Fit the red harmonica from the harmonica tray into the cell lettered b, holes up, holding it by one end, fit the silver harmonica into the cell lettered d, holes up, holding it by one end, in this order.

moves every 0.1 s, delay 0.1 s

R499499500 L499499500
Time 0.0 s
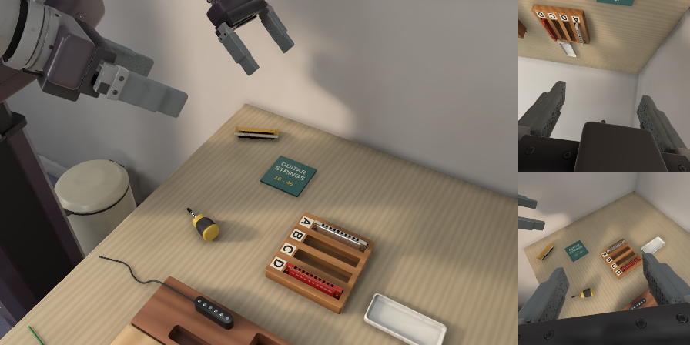C544 R468575364570563533550489414094e401474351 L501609435557565450564503577094e454504458

B504497497
B514489489
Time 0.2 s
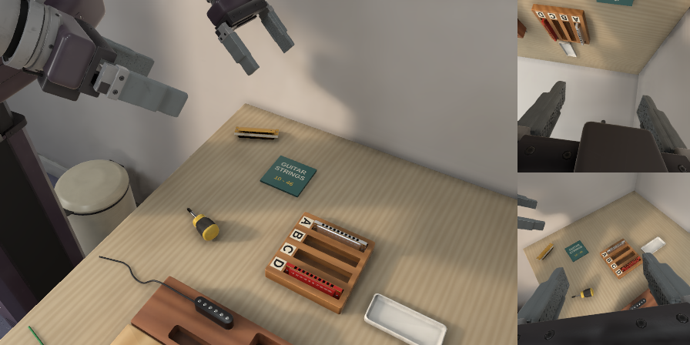C544 R468575364570563533550489414094e401474351 L501609435557565450564503577094e454504458

B526479479
B533472473
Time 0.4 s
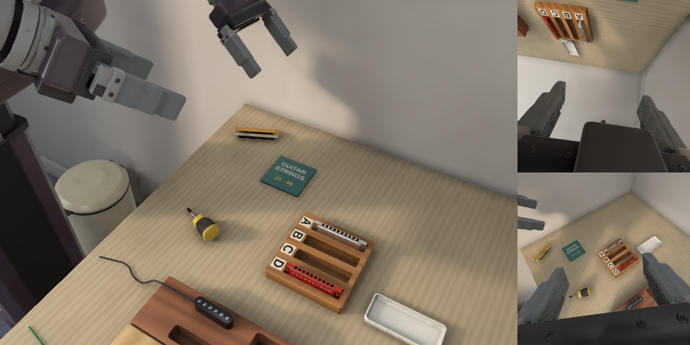C544 R468574359571563531548488413094e401474347 L503609429556565448566503575094e456504454

B535471472
R501501495 B530476476
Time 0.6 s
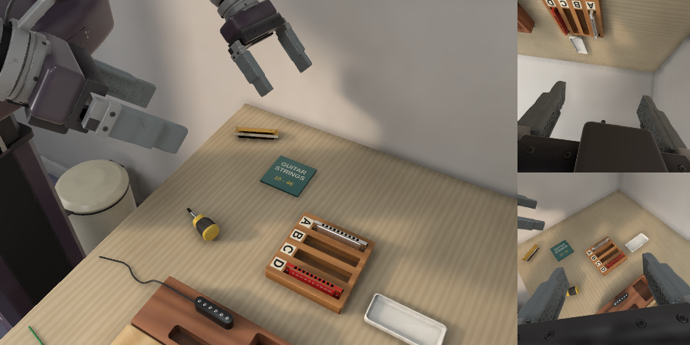C544 R471575345572563528544489411094e403474338 L509609413554565446569503573094e462504442

B518485485
hold
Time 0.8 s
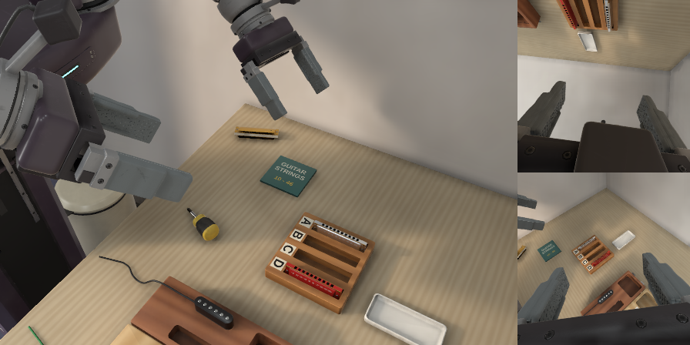C544 R474576332573563527541490410094e404474330 L514609400552566445571502570094e467504431

hold
hold
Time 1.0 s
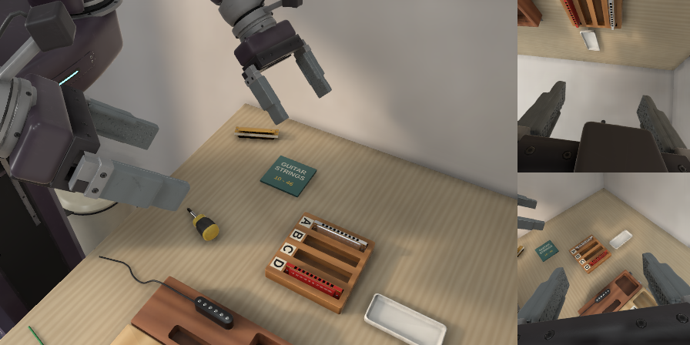C544 R472575332573563526541490409094e404474328 L513609400552565445571503570094e468504429

hold
hold
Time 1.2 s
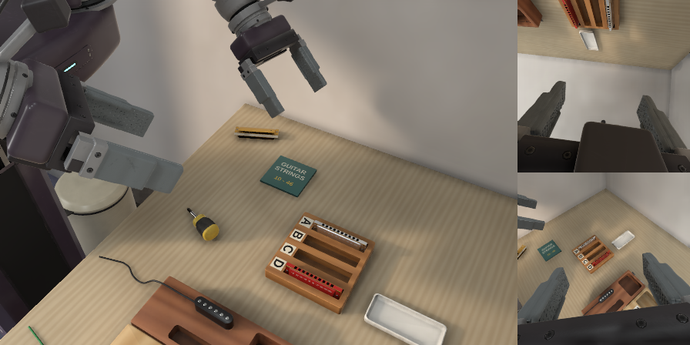C544 R471574336573563526541489410094e404474328 L512609403552565444571503570094e467504429

hold
hold
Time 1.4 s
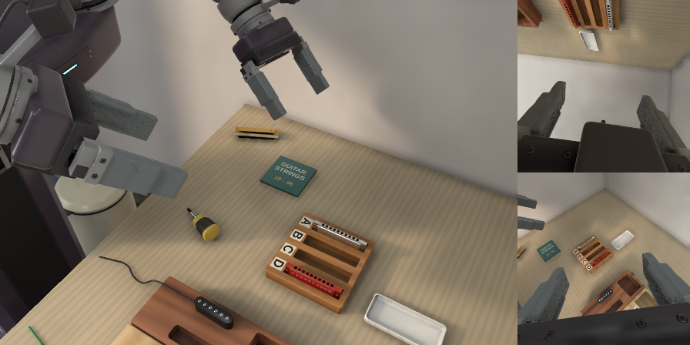C544 R473575334573563526541489409094e404474328 L513609401552565445571503570094e468504429

hold
hold
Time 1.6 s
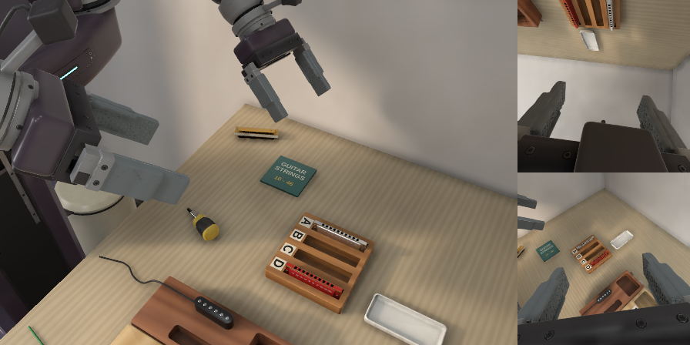C544 R473575333573563526541490409094e404474328 L513609401552565445571503570094e468504429

hold
L499500498500501500500
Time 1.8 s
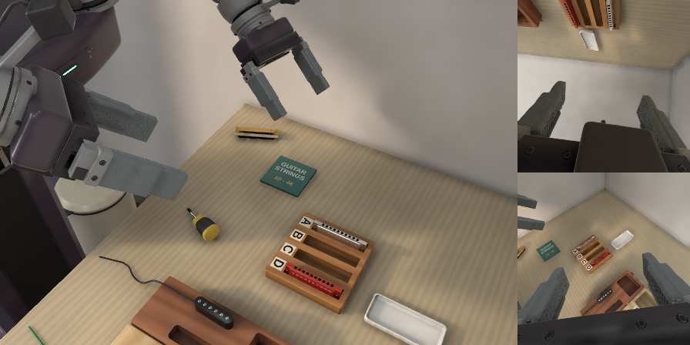C544 R472575334573563526541489410094e404474328 L513609401552565445571503570094e468504429

L496504495502504501500
L489512490506512503500
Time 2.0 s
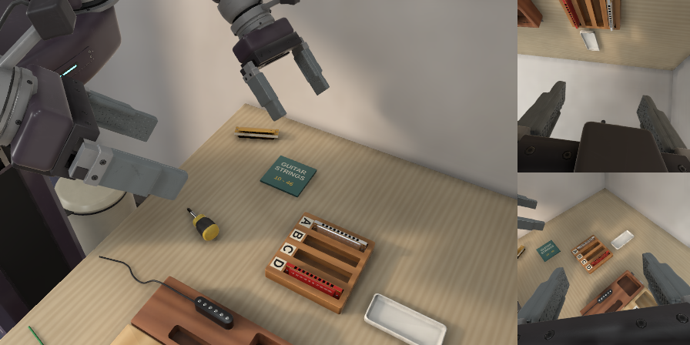C544 R472575334573563526541489409094e404474328 L513610401551565444572503569094e468504429

L481520485511521505500
L474528484515529507500
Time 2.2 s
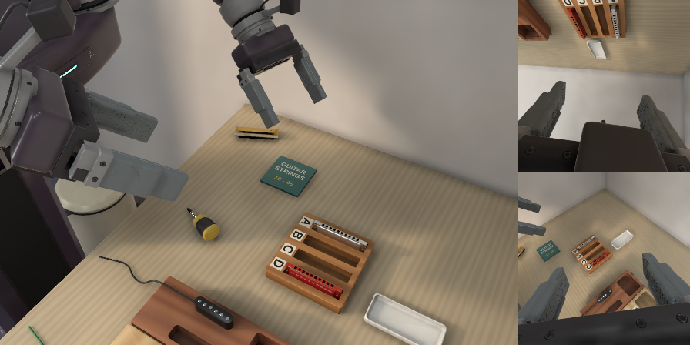C544 R472575334573563526541489409094e404474328 L510613398542570443580501560094e469505428

L470535488520537506500
L470540496525545504500
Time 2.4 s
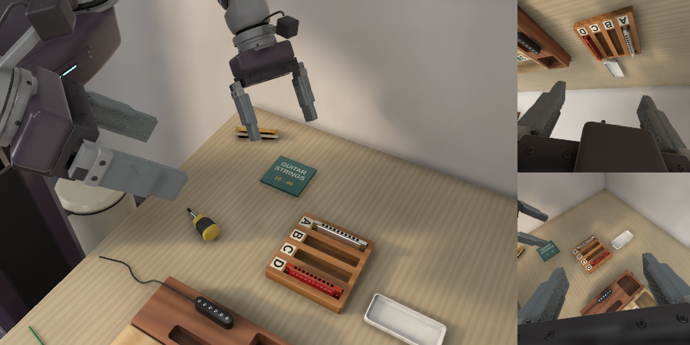C544 R472575334573563526541489409094e404474328 L504620395524579444592499539094e473506426

L478541504528550500500
L492541511530555494500
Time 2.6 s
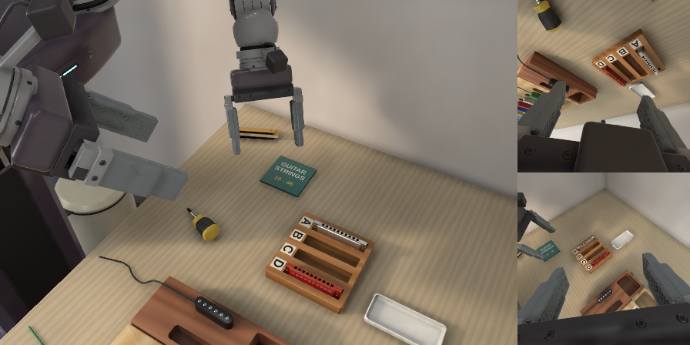C544 R472575334573563526541489409094e404474328 L498629395504589455600497503094e478509422

L510539511530558488500
L529535503528560482500
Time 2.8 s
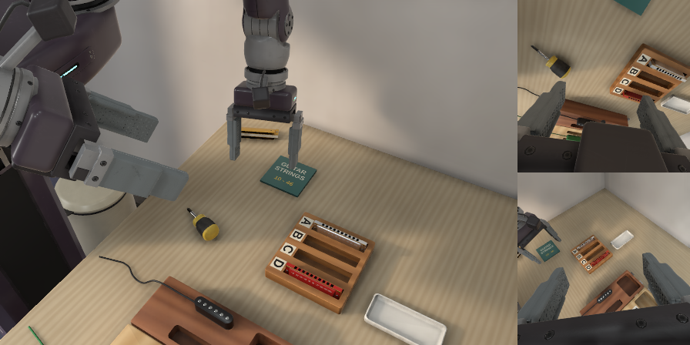C544 R473575334573563526541489409094e404474328 L497638398495597476592495460094e484513415

L544529486523560477500
L550523466517558475500e508528453
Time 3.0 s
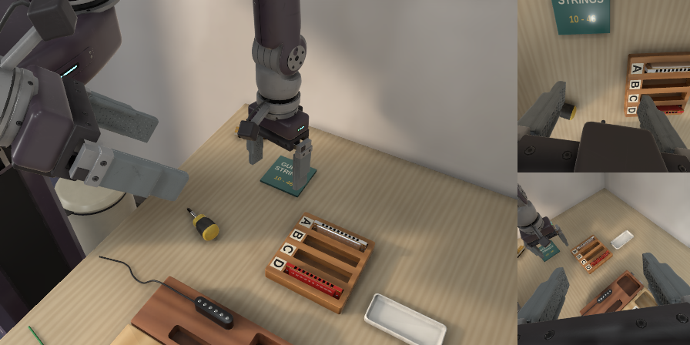C544 R473575334573563526541489409094e404474328 L505646398503600496563495422094e490518406

L548517447511555474500e504527454
L539512433505551474500e498527457
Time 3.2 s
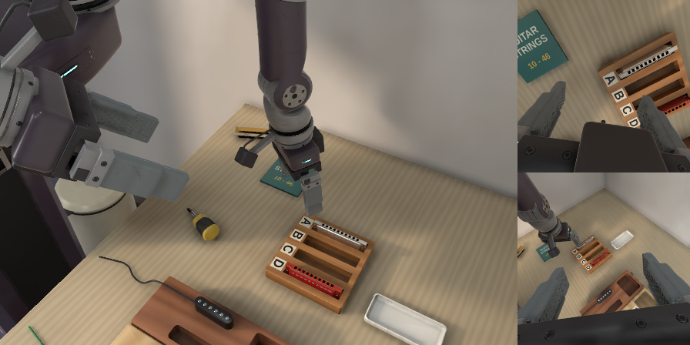C544 R473575334573563526541489409094e404474328 L517651389521598501523496403094e492525395

L525508428500545477500e495525462
L511504432497537482500
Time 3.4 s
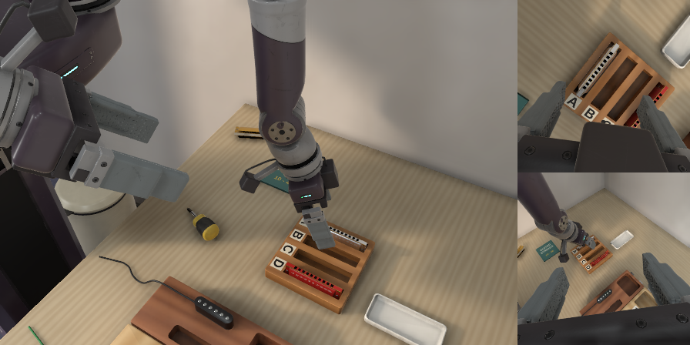C544 R473575334573563526541489409094e404474328 L525654374537593493485498401094e492531386

L502502444496529486500
L497501461496520491500
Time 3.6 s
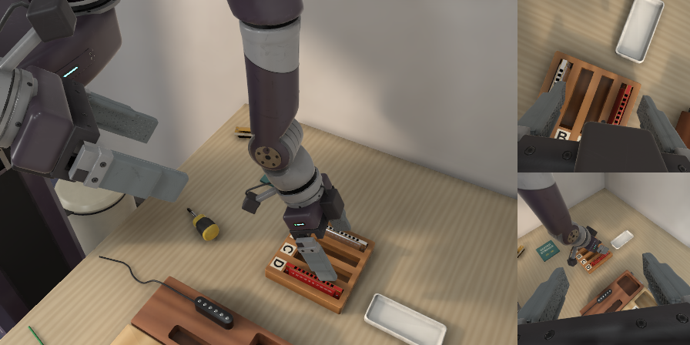C544 R472575334573563526541489409094e404475328 L527655359544588480460500408094e490535379

L497500481497510495500
L498499494
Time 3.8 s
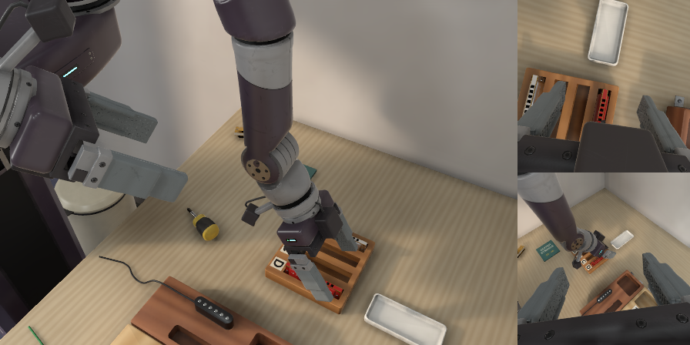C544 R472575334573563526541489409094e404474328 L526656352546585473448500414094e488538376

hold
hold
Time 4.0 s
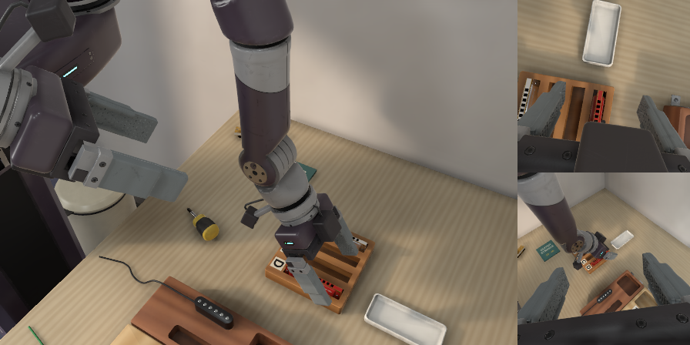C544 R472575334573563526541489409094e404475328 L526656351547584472447500415094e488539375

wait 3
L499498501
hold
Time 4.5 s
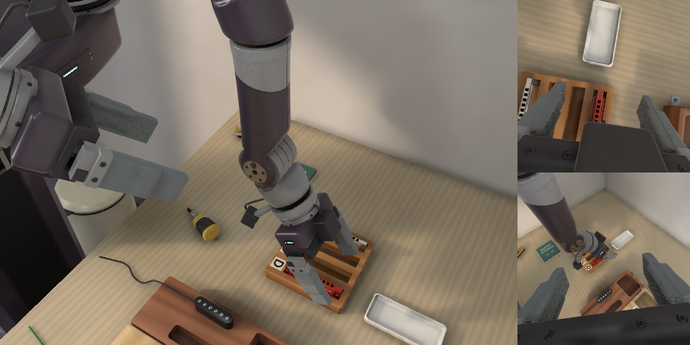C544 R472575334573563526541489409094e404475328 L526656351547584471448500415094e488539375

hold
hold
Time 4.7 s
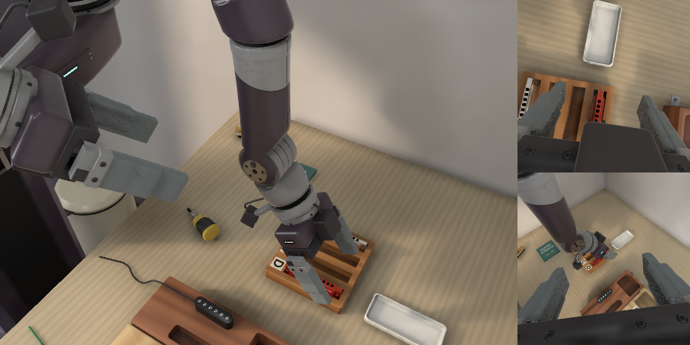C544 R472575334573563526541489409094e404475328 L526655351547584471448500415094e488538375

L502502500500500500484
L505505498500500500460
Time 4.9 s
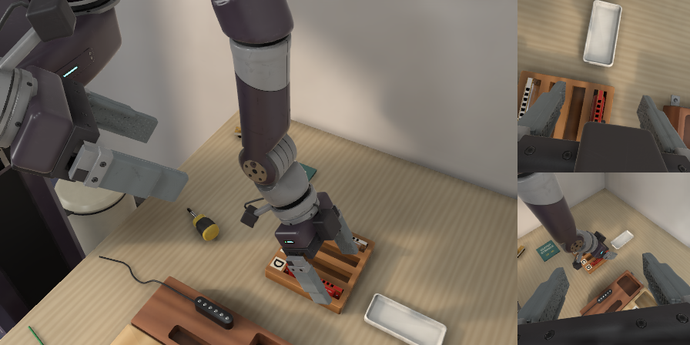C544 R472575334573563526541489409094e404475328 L526655351546584472448500415094e488538375

L508509496500500500460
L509513495500500500465
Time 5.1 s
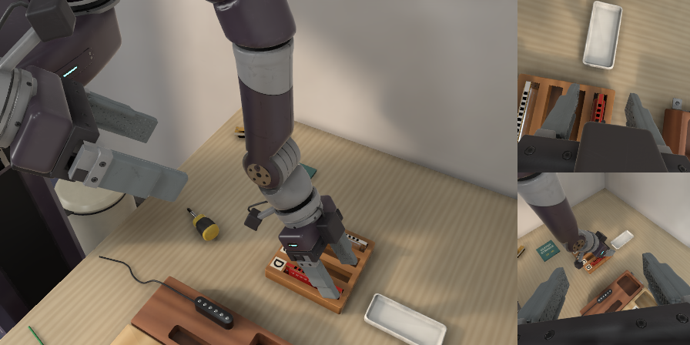C544 R472575334573563526541489409094e404475328 L527657351546584472448500415052e488540376

L508514496
L505513497500501500500
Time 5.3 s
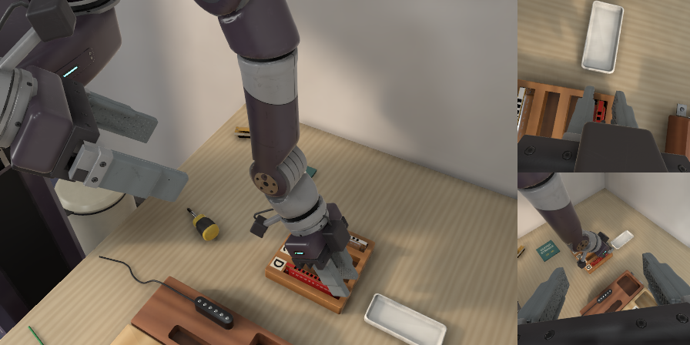C544 R472575334573563526541489409094e404475328 L530661349546584472448500415025e489543375

L501510499
L499507500500500500500
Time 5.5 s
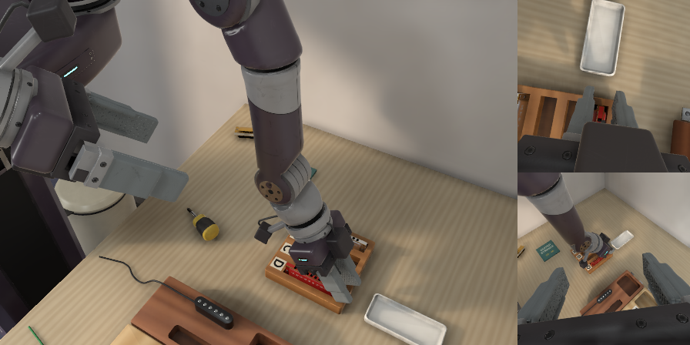C544 R473575334573563526541489409094e404475328 L531664349546584471447500415025e489547375

L499503500
L499501501
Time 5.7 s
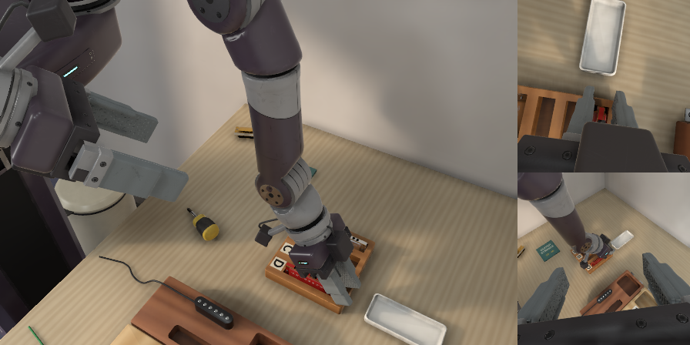C544 R472575334573563526541489409094e404475328 L531665349546584471447500415025e489549375

hold
L499499500500500500474
L499499500
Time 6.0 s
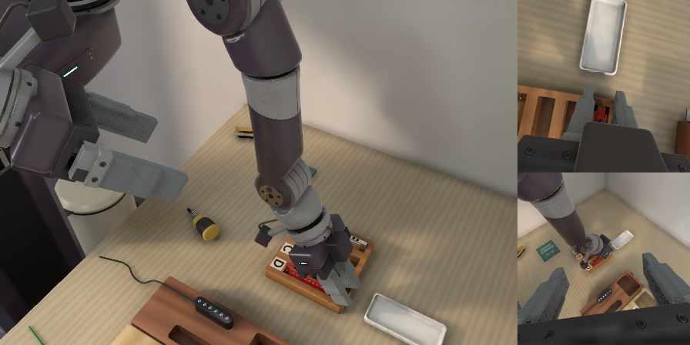C544 R472575334573563526541489409094e404475328 L531665349546584471447500415025e489549376

hold
hold
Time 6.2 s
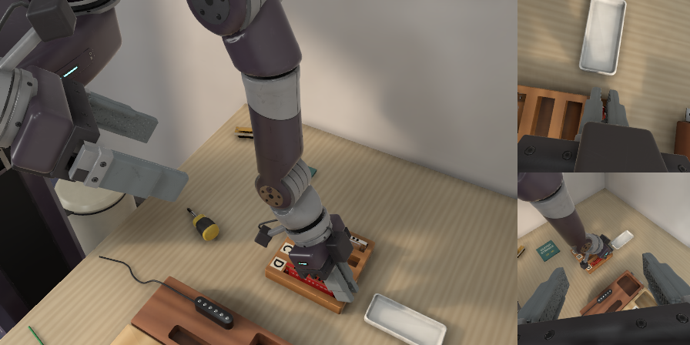C544 R472575334573563526541489409094e404475328 L531665349546584471447500415007e489549375

hold
hold
L499494501
